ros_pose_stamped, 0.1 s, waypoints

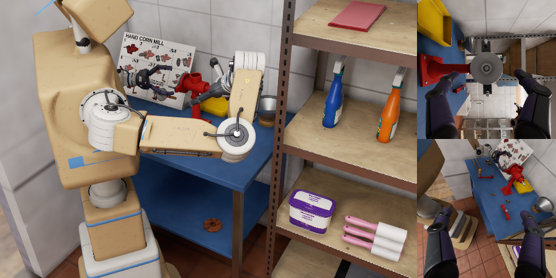R 355 -28 416, -18 76 -63, 96 28 7, 126, tips 0 -74 146, 0 74 147. L 372 524 199, 89 -45 0, 0 0 100, 105, tips 0 61 146, 0 -61 146. Base. Camera -43 -1180 1104, 27 78 -57, 94 -34 -2
right_pose: {position: {x: 0.3553, y: -0.0285, z: 0.4156}, orientation: {x: -0.528, y: -0.732, z: -0.281, w: 0.326}}
right_gripper: {position: 0.1261}
right_thumb: {thumb_x: 0.0000, thumb_y: -0.0744, thumb_z: 0.1461}
right_index: {index_x: 0.0000, index_y: 0.0736, index_z: 0.1467}
left_pose: {position: {x: 0.3720, y: 0.5239, z: 0.1994}, orientation: {x: 0.604, y: 0.371, z: 0.369, w: 0.602}}
left_gripper: {position: 0.1049}
left_thumb: {thumb_x: 0.0000, thumb_y: 0.0610, thumb_z: 0.1462}
left_index: {index_x: 0.0000, index_y: -0.0605, index_z: 0.1465}
base: {forward: 0.0000, left: 0.0000, turn_left: 0.000}

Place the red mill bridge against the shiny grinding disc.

right_pose: {position: {x: 0.3549, y: -0.0281, z: 0.4157}, orientation: {x: -0.528, y: -0.732, z: -0.281, w: 0.326}}
left_gripper: {position: 0.1046}
left_thumb: {thumb_x: 0.0000, thumb_y: 0.0611, thumb_z: 0.1461}
left_index: {index_x: 0.0000, index_y: -0.0610, index_z: 0.1465}
base: {forward: 0.0006, left: -0.0006, turn_left: 0.001}
